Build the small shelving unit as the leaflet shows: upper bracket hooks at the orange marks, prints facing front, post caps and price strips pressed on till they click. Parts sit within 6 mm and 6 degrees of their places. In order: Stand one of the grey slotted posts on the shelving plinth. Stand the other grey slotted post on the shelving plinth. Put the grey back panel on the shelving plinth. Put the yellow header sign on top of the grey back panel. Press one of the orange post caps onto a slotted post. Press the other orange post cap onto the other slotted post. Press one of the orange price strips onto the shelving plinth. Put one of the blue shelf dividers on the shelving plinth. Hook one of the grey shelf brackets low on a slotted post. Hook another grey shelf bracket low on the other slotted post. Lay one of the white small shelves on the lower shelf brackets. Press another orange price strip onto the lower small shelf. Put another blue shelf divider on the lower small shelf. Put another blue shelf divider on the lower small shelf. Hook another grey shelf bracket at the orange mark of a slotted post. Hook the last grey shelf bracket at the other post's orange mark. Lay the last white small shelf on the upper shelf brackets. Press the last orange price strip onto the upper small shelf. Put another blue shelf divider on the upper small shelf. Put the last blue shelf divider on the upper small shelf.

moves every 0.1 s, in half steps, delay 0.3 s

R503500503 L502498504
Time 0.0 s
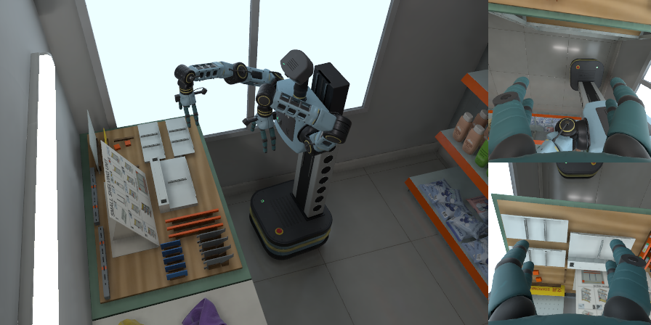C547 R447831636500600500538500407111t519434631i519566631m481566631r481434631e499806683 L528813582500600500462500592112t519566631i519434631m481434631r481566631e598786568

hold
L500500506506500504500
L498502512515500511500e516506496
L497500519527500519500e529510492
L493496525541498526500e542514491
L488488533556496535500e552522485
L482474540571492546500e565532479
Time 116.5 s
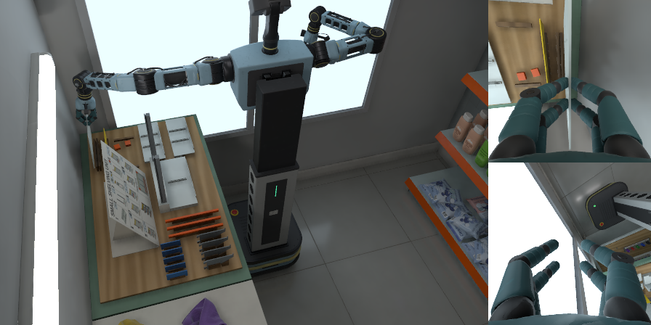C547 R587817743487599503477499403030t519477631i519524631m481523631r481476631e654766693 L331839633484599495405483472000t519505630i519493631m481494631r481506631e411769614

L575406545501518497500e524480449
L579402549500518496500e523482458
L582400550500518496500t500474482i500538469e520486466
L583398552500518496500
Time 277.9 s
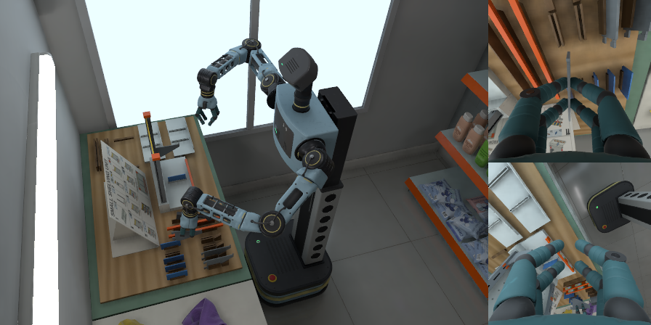C547 R468839637497599487597500477014t518485631i519515631m481516631r481484631e518789705 L453872506484599500502501400000t519506631i519493631m481493631r481506631e534822482

hold
hold
hold
hold
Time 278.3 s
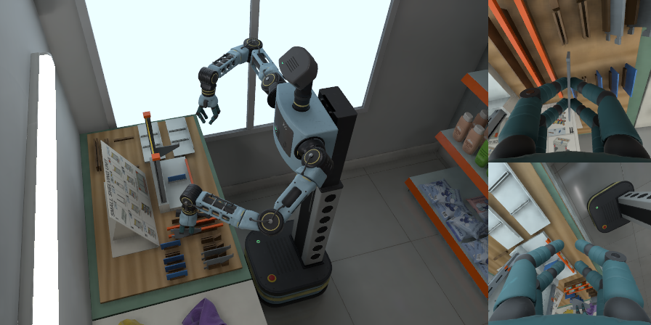C547 R468839639497599487597500477014t518485631i519515631m481516631r481484631e518789705 L453871508484599500502500400000t519506631i519493631m481493631r481506631e534822482

hold
L500494522500498500500
L499492544500494500500
L497486577498490501500
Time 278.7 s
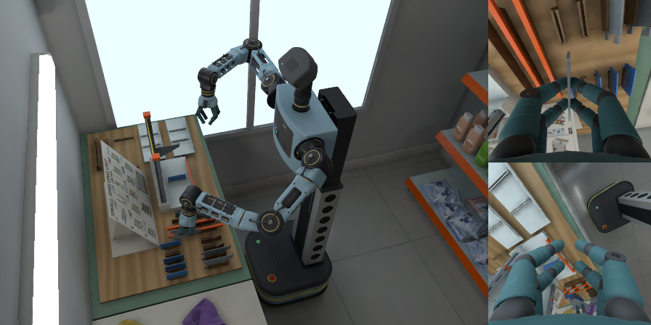C547 R468839638497599487597500477014t518485631i519515631m481516631r481484631e518790705 L452872507484599500502500400000t519506631i519493631m481493631r481506631e534822482

L495482602497486499500
L493478618497484499500
L494478626497482499500
L493476629498482501500
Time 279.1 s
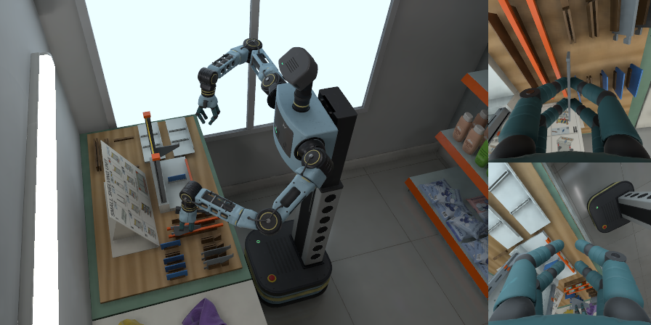C547 R468839638497599487597500477014t518485631i519515631m481516631r481484631e518790705 L452871513484599499505500400000t519506631i519493631m481493631r481506631e532823485

L493476629498482501500
L495476628498484501500
L494478626498484501500
L488482611498486501500
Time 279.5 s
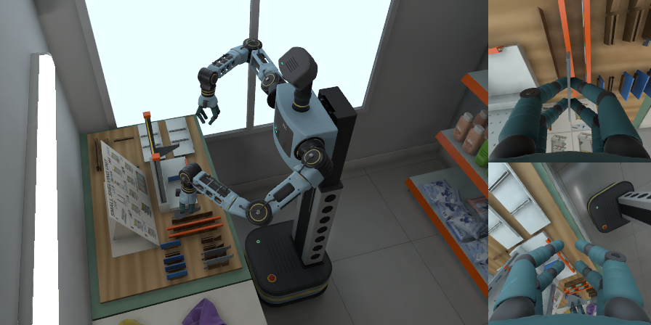C547 R468839638497599487597500477014t518485631i519515631m481516631r481484631e518790705 L450868533485599496514498401000t519506631i519493631m481493631r481506631e523823495

L481490588498488501500
L470500554
L466506523501496502500
L473508503501498502500
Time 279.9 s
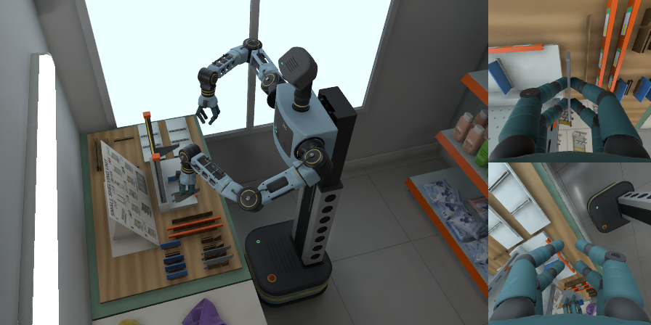C547 R468839638497599487597500477014t518485631i519515631m481516631r481484631e518790705 L448864553486599493523497403000t519506631i519493631m481493631r481506631e516821510

Lt500482490m500531479
hold
hold
hold
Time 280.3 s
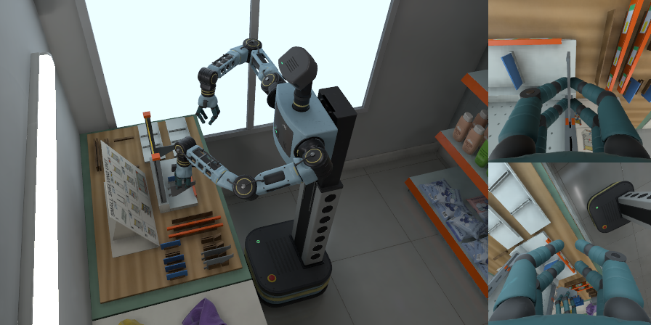C547 R468839639497599487597500477014t518485631i519515631m481516631r481484631e518790705 L443865560486599492527496404000t519506631i519493631m481493631r481506631e513818520

L498498496
L493498494
hold
hold
hold
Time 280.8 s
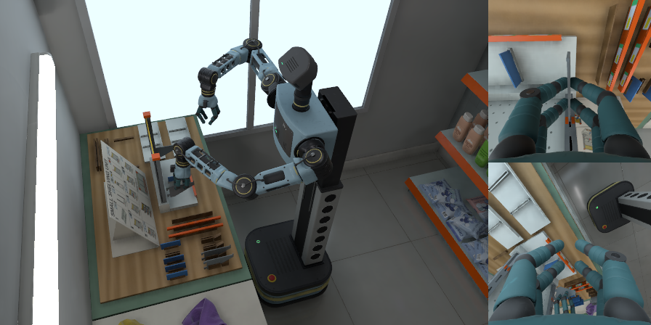C547 R468839638497599487597500477014t518485631i519515631m481516631r481484631e518790705 L442865560486599492527496404000t519506631i519493631m481493631r481506631e513818520

hold
L506498498
hold
L506498498
hold
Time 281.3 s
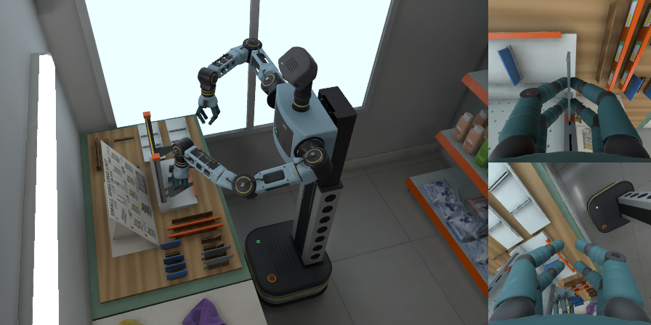C547 R468839638497599487597500477014t518485631i519515631m481516631r481484631e518790705 L441865559486599492527496404000t519506631i519493631m481493631r481506631e512817520

hold
L501498497
L498498496
L496498495
L494500496
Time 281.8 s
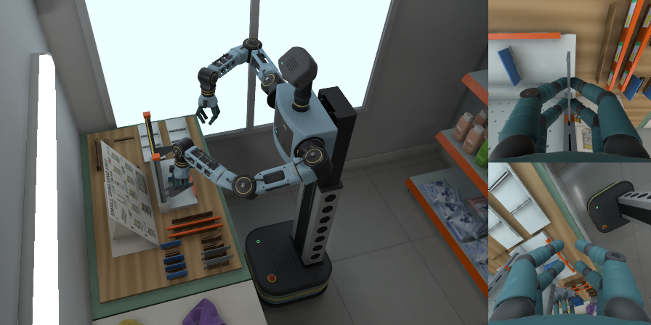C547 R468839638497599487597500477014t518485631i519515631m481516631r481484631e518790705 L441865559486599492527496404000t519506631i519493631m481493631r481506631e512818520

hold
hold
hold
hold
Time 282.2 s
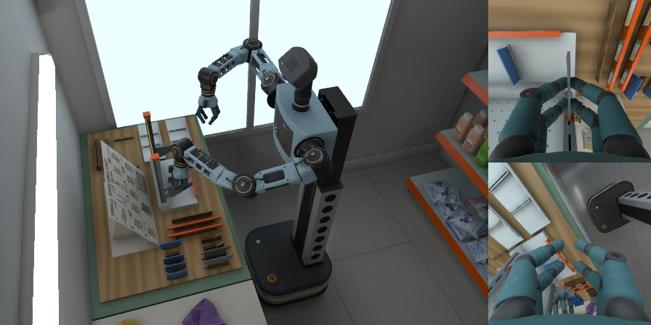C547 R468839638497599487597500477014t518485631i519515631m481516631r481484631e518790705 L440865559486599492527496404000t519506631i519493631m481493631r481506631e512817521

L499498498
L500498500
hold
L501498502
hold
L500498500
L498498496
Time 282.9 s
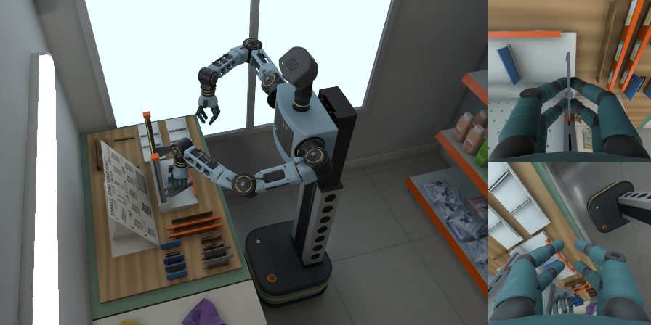C547 R468839638497599487597500477014t518485631i519515631m481516631r481484631e518790705 L440865559486599492527496404000t519506631i519493631m481494631r481506631e512817521

L498498494
Lt500483491i500529480m500531478
hold
L498500496
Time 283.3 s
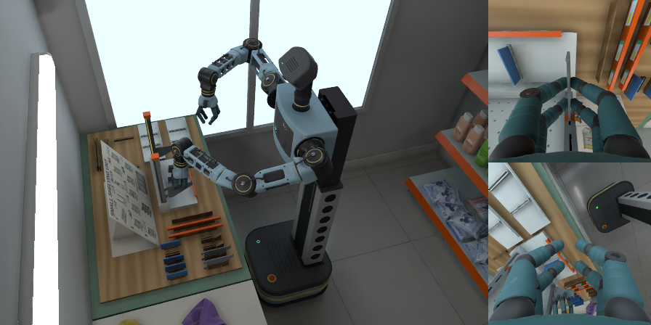C547 R468839638497599487597500477014t518485631i519515631m481516631r481484631e518790705 L440865559486599492527496404000t519506631i519493631m481493631r481506631e512817521

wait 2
L493500494
L486500493
L484504492
L486510493
L491516493
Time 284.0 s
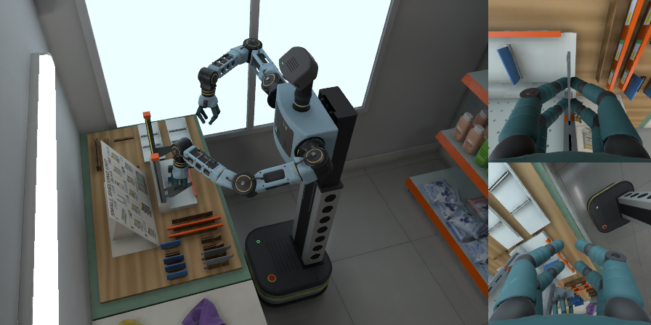C547 R468839638497599487597500477014t518485631i519515631m481516631r481484631e518790705 L440865559486599492527496404000t519506631i519493630m481493631r481506631e512817521

L495520493
L496518495
hold
hold
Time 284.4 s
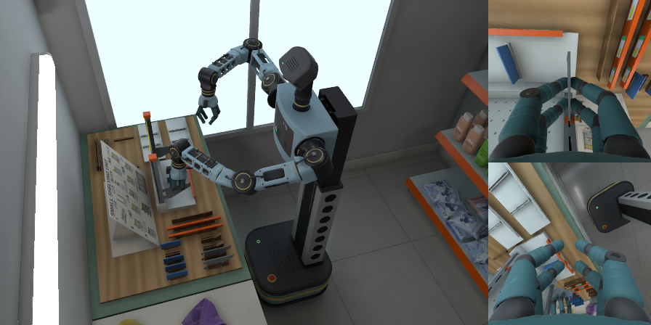C547 R468839639497599487597500477014t518485631i519515631m481516631r481484631e518790705 L438866558486599492527496404000t519506631i519493630m481494631r481506631e511816523

hold
hold
Lt500491496i500516492m500517491r500483491
Lt500501500i500501500m500499500r500499500
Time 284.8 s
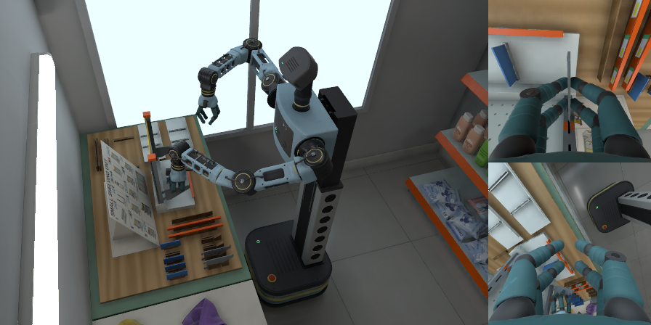C547 R468839638497599487597500477014t518485631i519515631m481516631r481484631e518790705 L437868558486599492527496404000t519506631i519493630m481494631r481506631e512816524

Lt500502500i500498500m500498500r500502500
Lt500504500i500496500m500496500r500504500
Lt500507499i500492499m500492499r500508499
Lt500508500i500491500m500492499r500508499
Lt500505500i500495500m500495499r500505499
Li500499500m500498500r500502500
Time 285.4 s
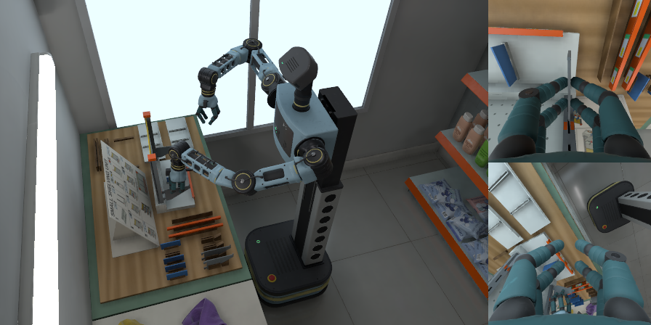C547 R468839638497599487597500477014t518485631i519515631m481516631r481484631e518790705 L437869558486599492527496404002t519509631i519490631m481491632r481509632e512816524

L506486500i500501500
L509466501
L512448502
L512440504m500501500
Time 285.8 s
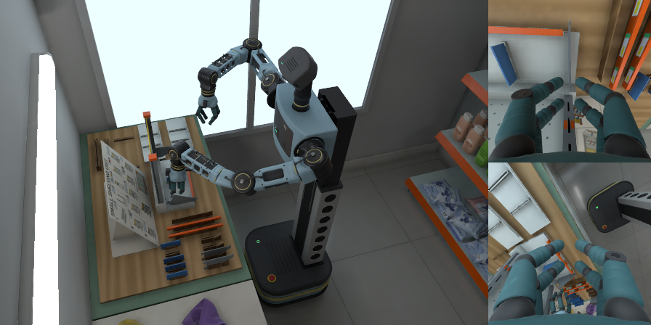C547 R468839638497599487597500477014t518485631i519515631m481516631r481484631e518790705 L437868558486599492527496404016t519516631i519484631m481484631r481515631e512816523

L510450502
L507468501
hold
hold
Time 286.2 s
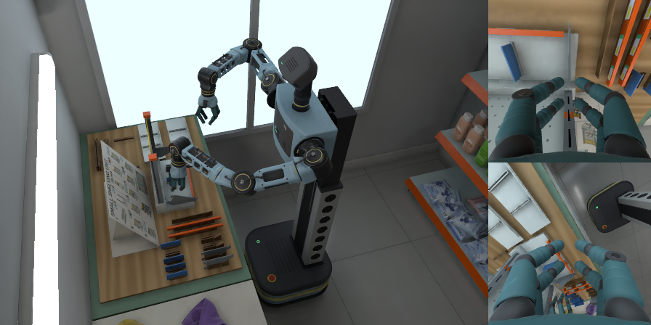C547 R468839638497599487597500477014t518485631i519515631m481516631r481484631e518790705 L438862558485599492527497404015t519516631i519484631m481484631r481516631e511815522

L504498498
hold
L506500498
L510510498499500507500
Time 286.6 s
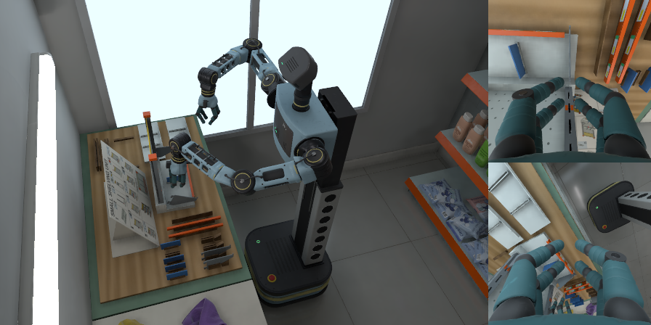C547 R468839638497599487597500477014t518485631i519515631m481516631r481484631e518790705 L439858559486599492527496404015t519516631i519485631m481485631r481516631e511814522

L518520501495500515500
L528534504494500526500e523542456
L536546504492500534500
L542554506493502540500
L546558507494502542500
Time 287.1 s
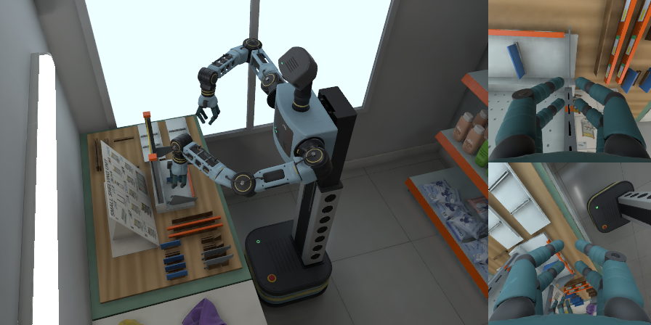C547 R468839638497599487597500477014t518485631i519515631m481516631r481484631e518790705 L439859559482598491527496404015t519516631i519485631m481485631r481516631e512816520

L547558509494502542500
L544556507495502539500
L535546507494502533500
L528534506495502524500
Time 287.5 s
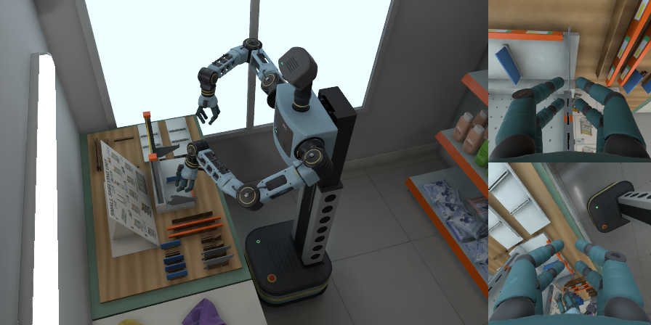C547 R468839638497599487597500477014t518485631i519515631m481516631r481484631e518790705 L445867560462592487527497404015t519516631i519485631m481485631r481516631e517825511

L519520503497502514500
L512510502499500507500
hold
hold
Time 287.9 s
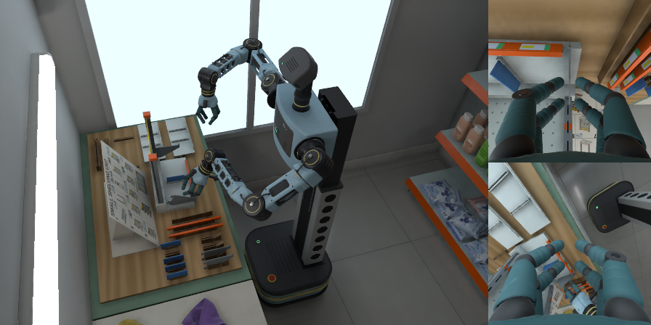C547 R468839638497599487597500477014t518485631i519515631m481516631r481484631e518790705 L450875561445582484527499404015t519516631i519485631m481485631r481516631e523831506

L502498499
hold
L497504497
L490516496
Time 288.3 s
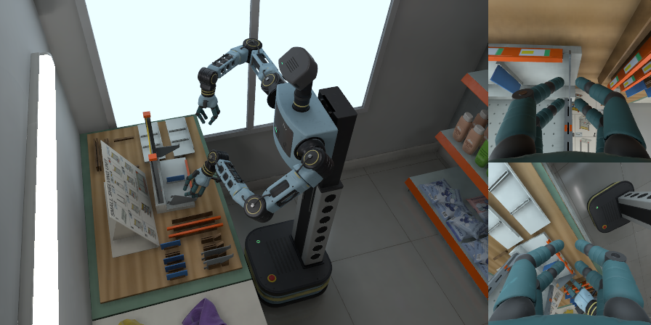C547 R468839638497599487597500477014t518485631i519515631m481516631r481484631e518790705 L451877561443580484527499404015t519516631i519485631m481485631r481516631e524832506

L482528492
L477534492
L475536491501502502500
L477534492
L482528492
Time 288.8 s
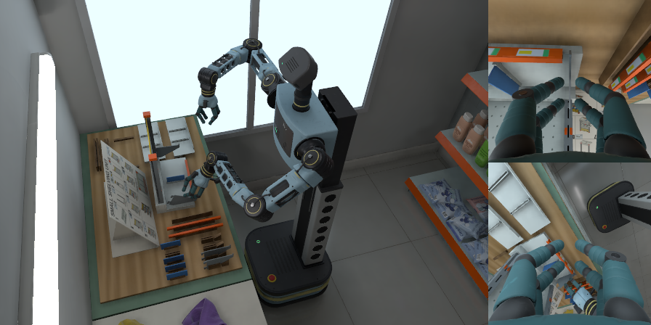C547 R468839638497599487597500477014t518485631i519515631m481516631r481484631e518790705 L449879561443580483527499404015t519516631i519485631m481485631r481516631e524833507

hold
hold
hold
Lt500496500i500504500m500505500r500495500
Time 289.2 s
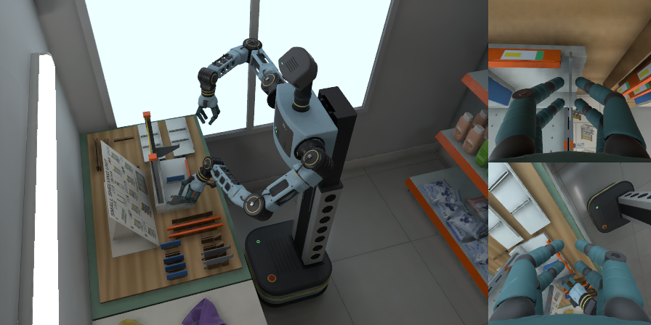C547 R468839638497599487597500477014t518485631i519515631m481516631r481484631e518790705 L445885560442580484526500404015t519516631i519485631m481485631r481516631e524833508

hold
Lt500496500i500504500m500505500r500495500
Lt500496500i500504500m500505500r500495500
Lt500496500i500504500m500505500r500495500
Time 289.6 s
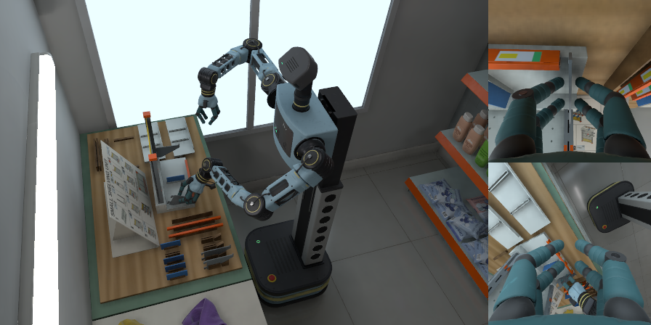C547 R468839638497599487597500477014t518485631i519515631m481516631r481484631e518790705 L444886560442580484526500403014t519515631i519485631m481485631r481515631e524834509

Lt500496500i500504500m500505500r500495500
Lt500495500i500504500m500501500r500499500
Lt499500500i500502500
Lt500493497i500511495m500513494r500487494
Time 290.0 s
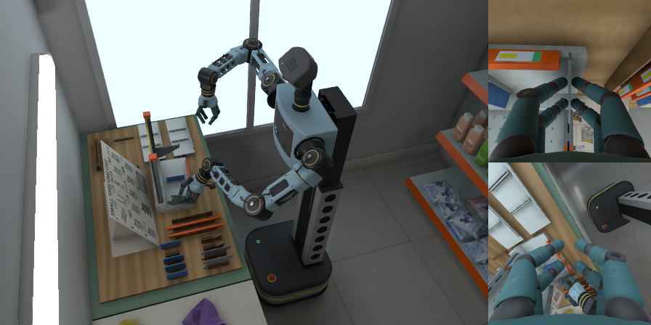C547 R468839638497599487597500477014t518485631i519515631m481516631r481484631e518790705 L444886560442580484526500403003t519510631i519490631m481491631r481509631e524834509

Lt500486492i500522487m500524486r500476486
Lt500480488i500529480m500531479r500469479
Li500528482m500530480r500470480
hold
